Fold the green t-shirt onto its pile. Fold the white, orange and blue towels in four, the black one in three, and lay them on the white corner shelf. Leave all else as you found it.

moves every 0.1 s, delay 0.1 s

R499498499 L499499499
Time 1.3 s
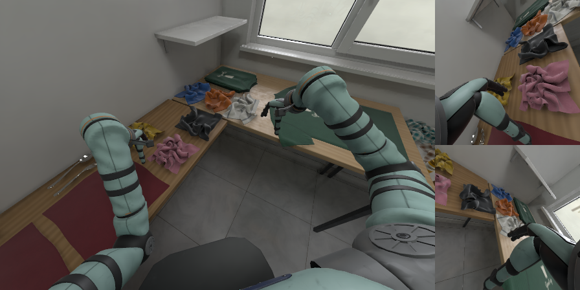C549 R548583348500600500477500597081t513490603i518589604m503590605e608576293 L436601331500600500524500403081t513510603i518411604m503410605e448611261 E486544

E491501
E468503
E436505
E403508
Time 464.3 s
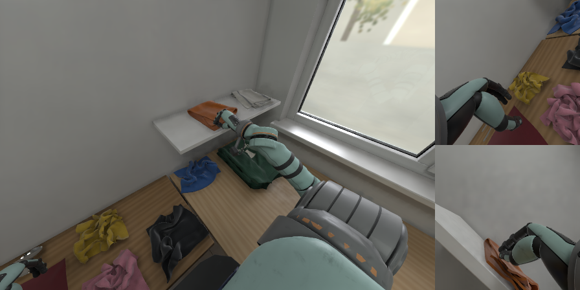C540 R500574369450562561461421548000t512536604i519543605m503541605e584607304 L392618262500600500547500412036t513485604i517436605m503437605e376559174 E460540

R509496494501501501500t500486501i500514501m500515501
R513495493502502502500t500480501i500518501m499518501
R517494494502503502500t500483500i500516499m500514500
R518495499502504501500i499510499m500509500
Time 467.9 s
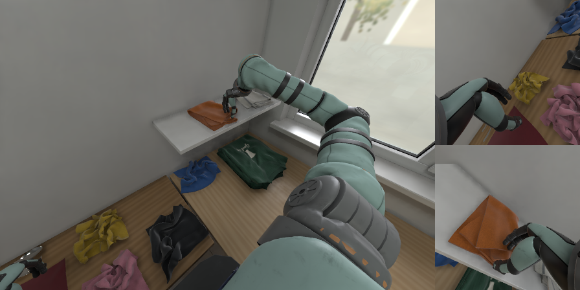C540 R512571383500600500457500590034t513516605i518563606m503563606e586551332 L392618262500600500547500412036t513485604i517436605m503437605e376559173 E460540

hold
hold
R500501498
R499504497
R499505497
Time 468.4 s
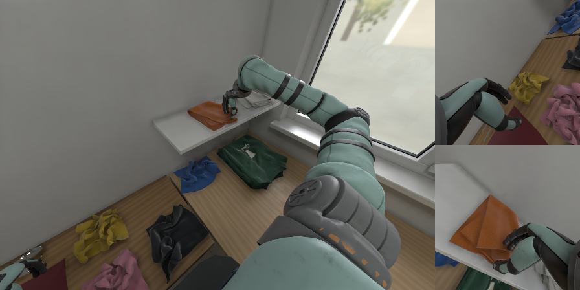C540 R512571383500600500457500590034t513516605i518563606m503563606e586551332 L392618262500600500547500412036t513485604i517436605m503437605e376559173 E460540

R500505498
R501503498
Re500505500
hold
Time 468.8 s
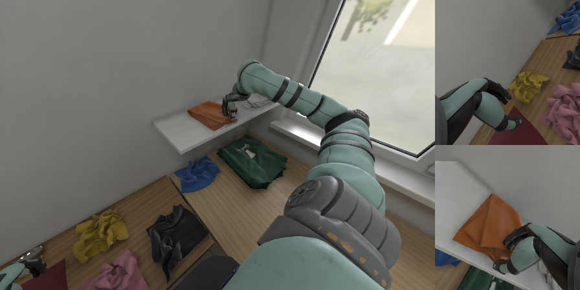C540 R512574383500600500457500590034t513516605i518563606m503563606e586552332 L392619262500600500547500411036t513485604i517436605m503437605e376559173 E460540

hold
R500499499
hold
Rt500506500i500494500m500494500
R500498500
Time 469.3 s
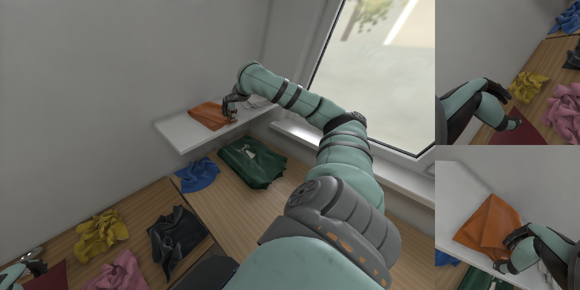C540 R512574383500600500457500590034t513516605i518563606m503563606e586554332 L392619262500600500547500411036t513485604i517436605m503437605e376559173 E460540

R499498501t500506500i500494500m500494500
R499499501t500506500i500494500m500494500
R500499501t500505500i500494500m500494500
R500499501t500506499i500494499m500494499
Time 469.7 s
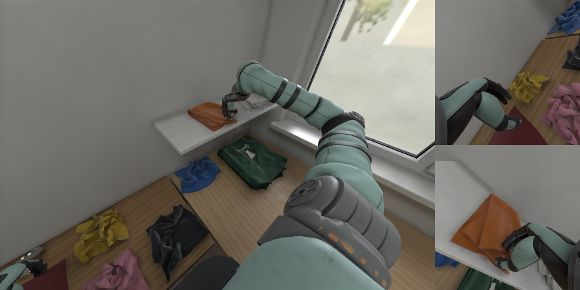C540 R511574384500600500457500590020t513523605i518555606m503555606e585554332 L392619262500600500547500412036t513485604i517436605m503437605e376559173 E460540

R499498501t500506499i500493499m500493499
Rt500505500m500494500
R499498501t500504500i500496500m500495500
R499498501t500504500i500496500m500495500
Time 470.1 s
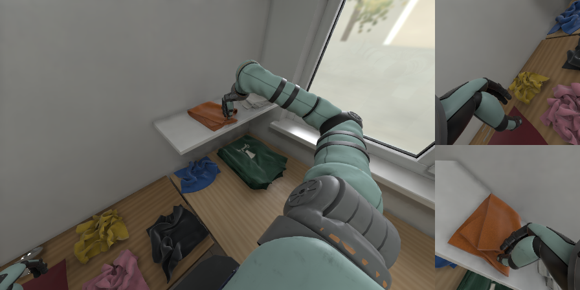C540 R511574385500600500457500590005t513530604i518548605m503548605e585554333 L392619262500600500547500412036t513485604i517436605m503437605e376559173 E460540

R500498501t500505500i500496501m500494500
R500498501t500505500i499495500m501494500
Rt500507499i499493498m501494499
R500498499i499495498m501496498
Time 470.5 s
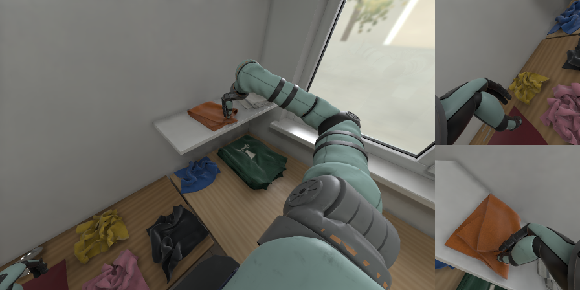C540 R511574386500600500457500590001t513531606i518545606m503543607e584555334 L392619262500600500547500412036t513485604i517436605m503437605e376559173 E460540

Rt501513496i499492497m500494497
Rt501517494i499489496m500493496
Rt502519493i499488495m500492496
hold
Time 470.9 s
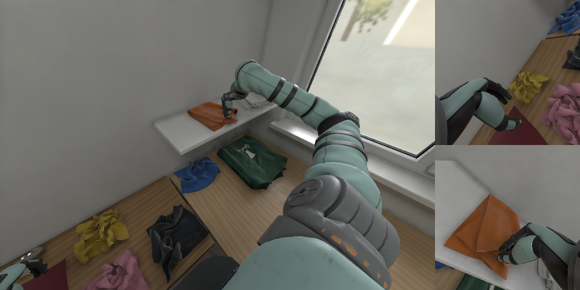C540 R510574386500600500457500590000t512532606i518544606m503542607e584555334 L392619262500600500547500411036t513485604i517436605m503437605e376559173 E460540

hold
Rm502493496
R500497498
R499494496
R499492494
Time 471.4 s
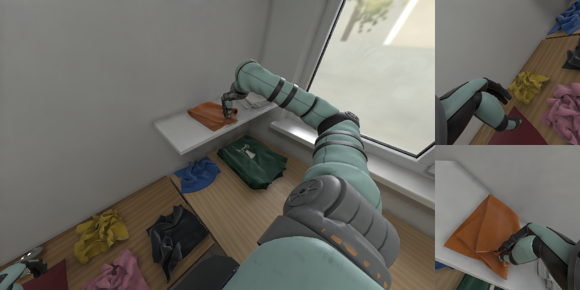C540 R510574386500600500457500590000t512532605i518542605m502542606e584555334 L392619262500600500547500411036t513485604i517436605m503437605e376559173 E460540

R499492494
R499493495
hold
hold
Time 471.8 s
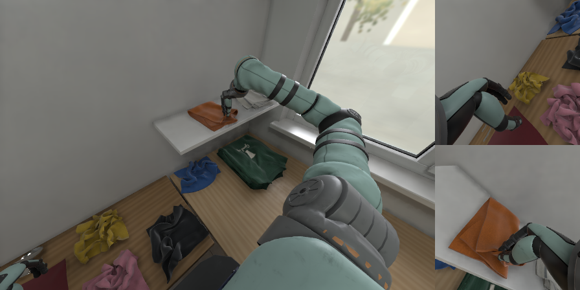C540 R510571384500600501457500590000t512533605i518542605m503542606e583553334 L392619262500600500547500412036t513485604i517436605m503437605e376559173 E460540

R501498499
hold
R499498498500499500500
R497497496500498501500
R495496494501497501500
R493495492503495501500
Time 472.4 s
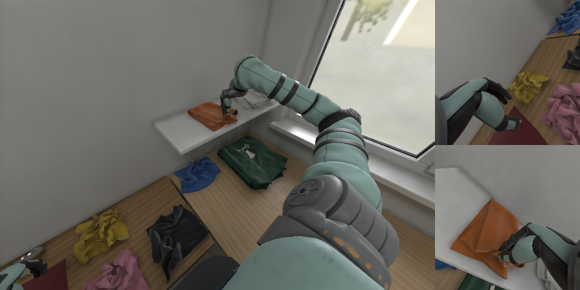C540 R509571383500600500455500589000t512533605i518542605m503542606e583553334 L392619262500600500547500412036t513485604i517436605m503437605e376559173 E460540

R491496491503494502500
R490497491503494502500
R490498491503493502500
R490499491503493503500
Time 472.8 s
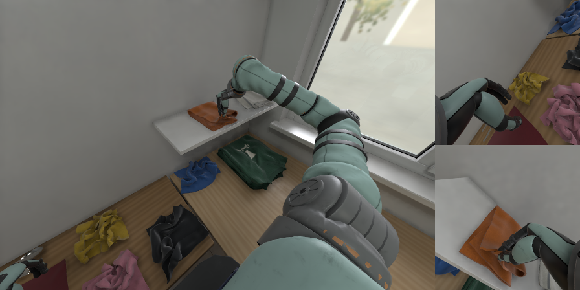C540 R505570380498600505448495585000t512533605i518542605m503542606e583554334 L392619262500600500547500411036t513485604i517436605m503437605e376559173 E460540

R490500490503494503500e498512501
R491502491503494502500
R492502492503494502500
R493501494502496502500
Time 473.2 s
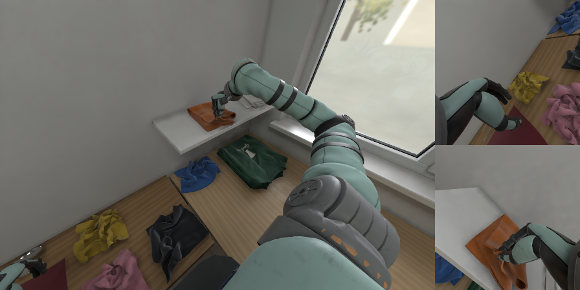C540 R500570377493599509440489579000t512533605i518542605m503542606e582558334 L392618262500600500547500412036t513485604i517436605m503437605e376559173 E460540

R496501495501497501500
hold
R500499499
hold
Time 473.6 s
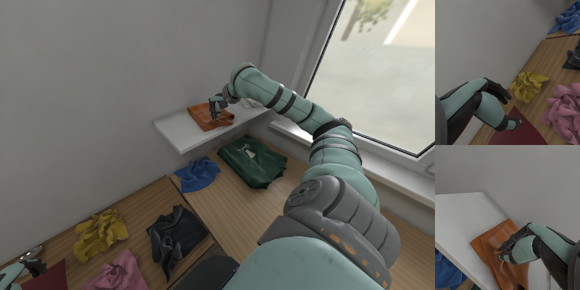C540 R498570375491599511437486576000t512533605i518542605m503542606e582560334 L392618262500600500547500412036t513485604i517436605m503437605e376559173 E460540

hold
R501495500
R501491501
R501487502
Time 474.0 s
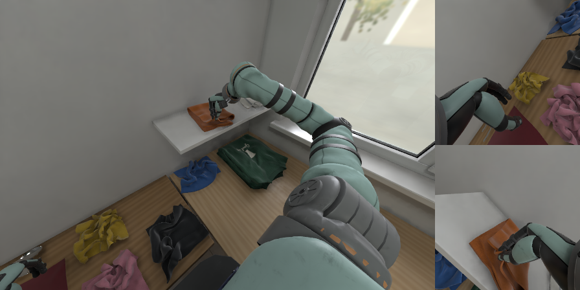C540 R498570375491599511437486576000t512533605i518542605m503542606e582559335 L392618262500600500547500412036t513485604i517436605m503437605e376559173 E460540

R500484503
R499483504
R499482504
R498483503
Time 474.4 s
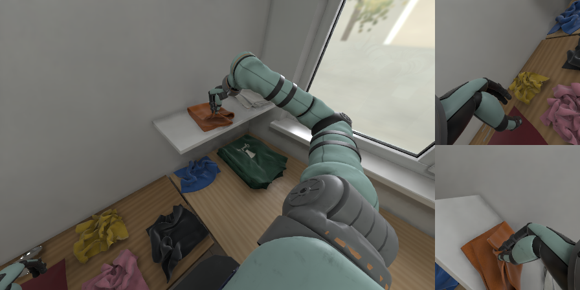C540 R498564377491599510437486576000t512533605i518542605m503542606e580556336 L392618262500600500547500412036t513485604i517436605m503437605e376559173 E460540

R496483502
R495483502
R494484502
R494487501
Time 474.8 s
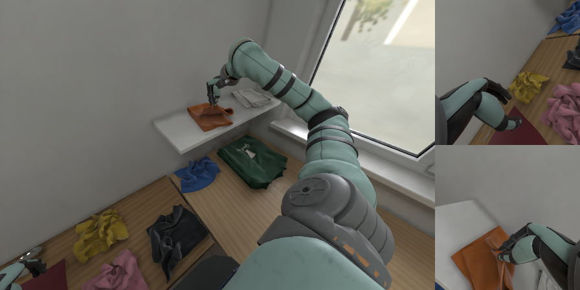C540 R496557379491599510437487576000t512533605i518542605m503542606e577552338 L392618262500600500547500412036t513485604i517436605m503437605e376559173 E460540

R496491500
R498495500
hold
hold
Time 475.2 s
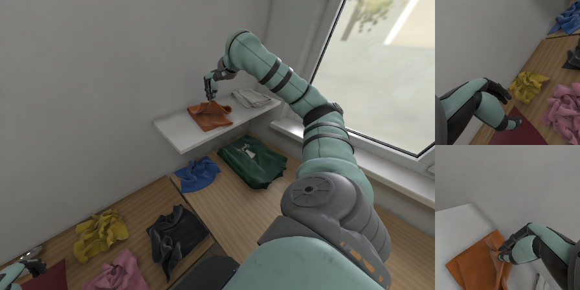C540 R494553380491599511437486576000t512533605i518542605m503542606e574550340 L392618262500600500547500412036t513485604i517436605m503437605e376559173 E460540

R501498498
hold
hold
hold
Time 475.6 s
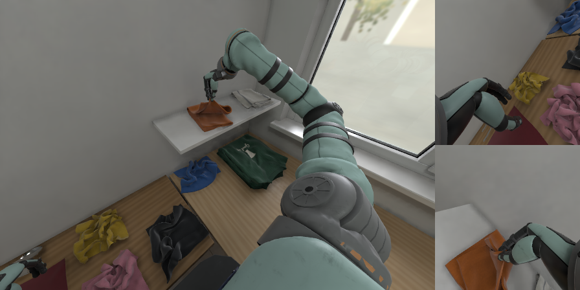C540 R494553380491599511437486576000t512533605i518542605m503542606e574550340 L392618262500600500547500412036t513485604i517436605m503437605e376559173 E460540

R498499497501500501500
R496499494
R494500491502500502500e498505501
R492500489503500503500e498507501
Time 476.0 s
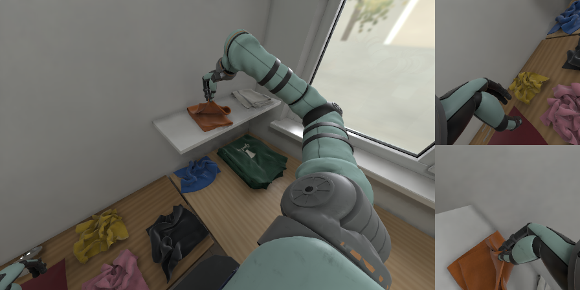C540 R492553379490599512437485576000t512533605i518542605m503542606e574550340 L392618262500600500547500412036t513485604i517436605m503437605e376559173 E460540

R492501488504500503500e500506500
R493502488505500504500e501506499
R495506487506500505500e505511497
R497508488506500505500
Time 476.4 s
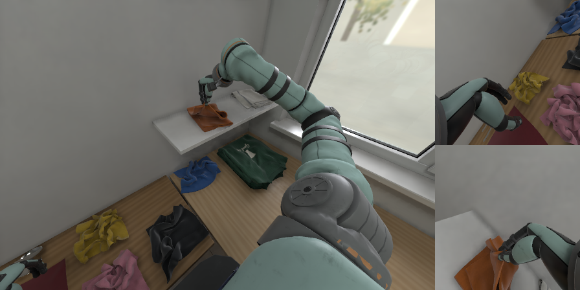C540 R489555374485597519438476575000t512533605i518542605m503542606e574553340 L392619262500600500547500411036t513485604i517436605m503437605e376559173 E460540

R500509490506500505500
R502511492506499506500
R502512494507499506500
R503512496507500505500
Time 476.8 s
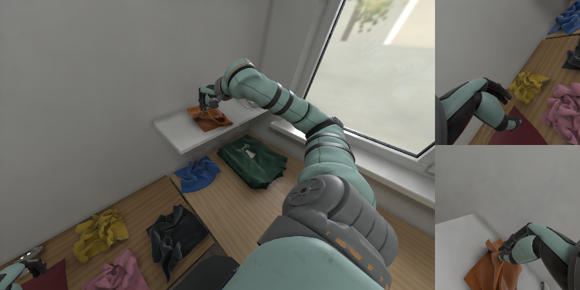C540 R488560371476593528440463571000t512533605i518542605m503542606e578560337 L392619262500600500547500411036t513485604i517436605m503437605e376559173 E460540

R503510497505500504500
R502507497503500503500
R501503498
R501500499501500500500
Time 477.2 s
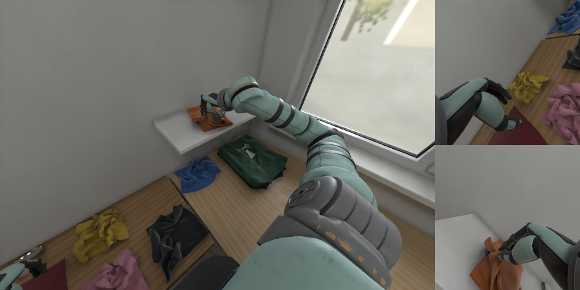C540 R488564370471589534443455569000t512533605i518542605m503542606e581568334 L392618262500600500547500411036t513485604i517436605m503437605e376559173 E460540

hold
hold
R502500498501500501500
R504503497503500503500
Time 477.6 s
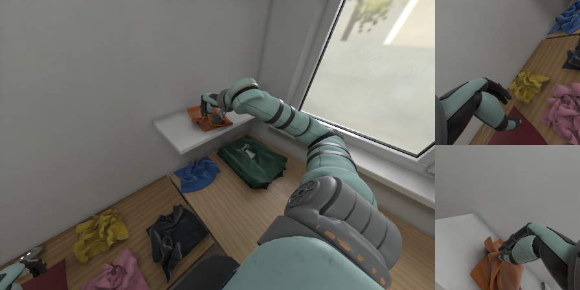C540 R489565370471589535443455568000t512533605i518542605m503542606e582568333 L392619262500600500547500411036t513485604i517436605m503437605e376559173 E460540

R506506496505500504500
R508507496506500505500
R508508497506500505500
R507509497505501504500
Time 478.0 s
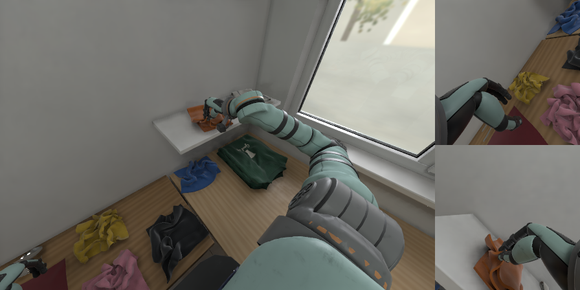C540 R491568369465584541446446564000t512533605i518542605m503542606e585575329 L392618262500600500547500411036t513485604i517436605m503437605e376559173 E460540

R504507497504501503500
R503504498503500502500
R502502499502500501500
R501500499
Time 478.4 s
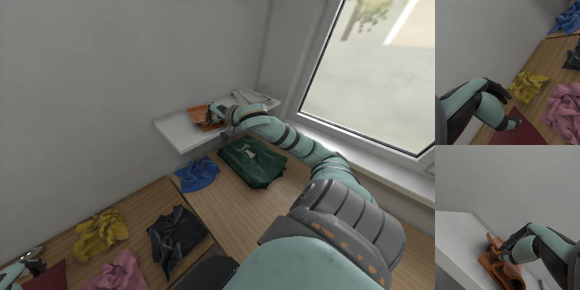C540 R493571369462580546449440562000t512533605i518542605m503542606e586583324 L392619262500600500547500411036t513485604i517436605m503437605e376559173 E460540

hold
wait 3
R500498497
R500498496
R500498495500500501500
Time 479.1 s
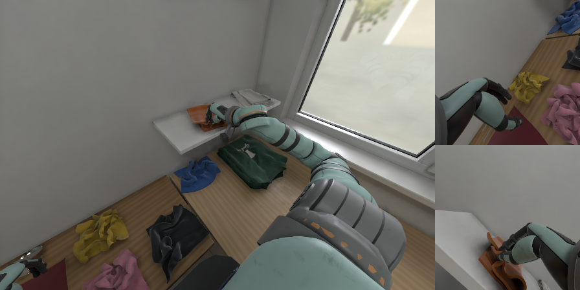C540 R493571368462580547449440562000t512533605i518542605m503542606e586584324 L392619262500600500547500411036t513485604i517436605m503437605e376559173 E460540

R500498493501500501500
R500498492
R499498493
R500498494
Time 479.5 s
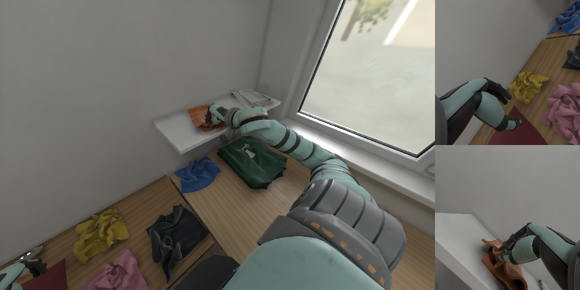C540 R492571366461579547449439561000t512533605i518542605m503542606e586585323 L392619262500600500547500411036t513485604i517436605m503437605e376559173 E460540

R500499495500500501500
hold
hold
hold
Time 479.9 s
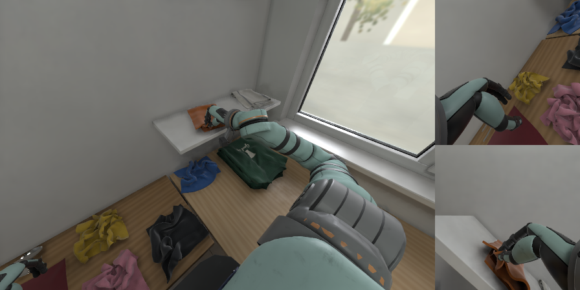C540 R492571365461579547450439561000t512533605i518542605m503542606e586585323 L392619262500600500547500412036t513485604i517436605m503437605e376559173 E460540

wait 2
R501497499t502516494i498491496m501494496
R501496499t501507497i499499499m501501498
R501496498t501492499i500512501m500512499
Rt501483500i500519501m500517500
R502497498500500499500t501482499i500520499m500520499
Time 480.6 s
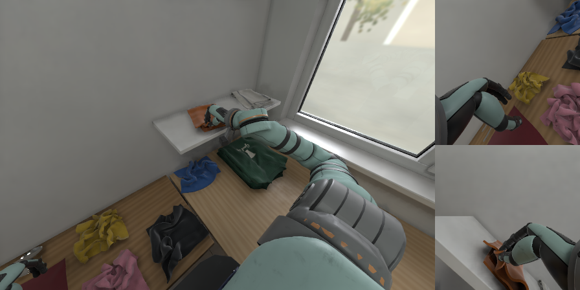C540 R492570364461579547450439561001t512531605i518546606m503545605e586585323 L392619262500600500547500412036t513485604i517436605m503437605e376559173 E460540

R502497497499500499500t500488500i500512499m500512500
R502497496498500498500
R503497496497500497500i500501500
R505497495496500496500
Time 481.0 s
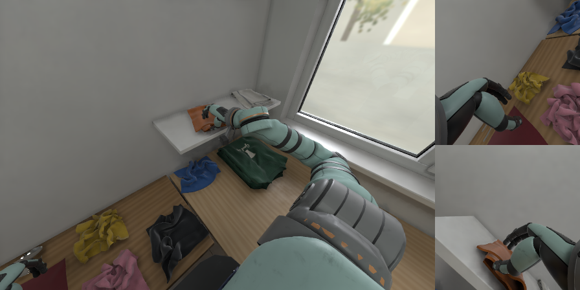C540 R492570364462581546449441562036t512515605i518564605m503563605e587583324 L392619262500600500547500412036t513485604i517436605m503437605e376559173 E460540

R506497494495500496500
R507496494495500496500
R508495493494500496500
R509495491494500495500
